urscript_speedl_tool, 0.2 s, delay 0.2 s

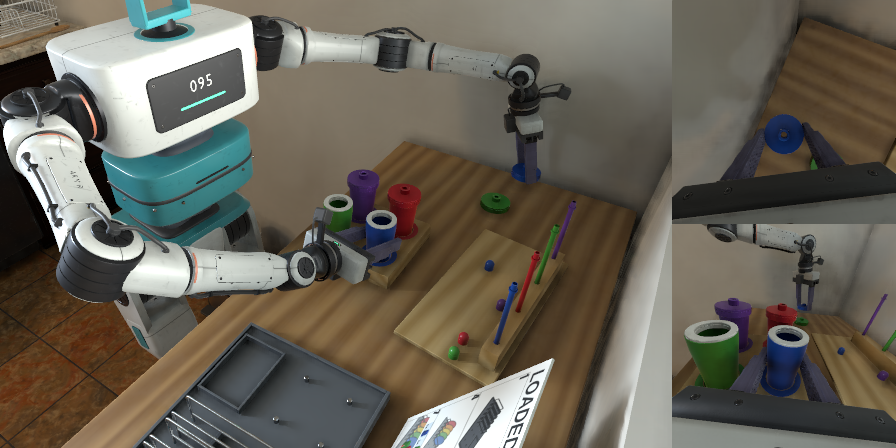R 97 654 785, 64 31 71, 74 0 -67, 56. L 479 671 1071, 26 97 -2, -4 -1 -100, 68. Base. Camera 1578, 0 62 79, 100 -1 0

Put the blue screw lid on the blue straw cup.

speedl(in_tool([0.000, 0.000, 0.000, 0.00, 0.00, 0.00]), a=5) # right
rq_move(163) # right
speedl(in_tool([-0.040, 0.041, -0.079, -0.06, 0.00, 0.21]), a=5) # left
rq_move(139) # left
set_base([0.000, 0.000, 0.00])
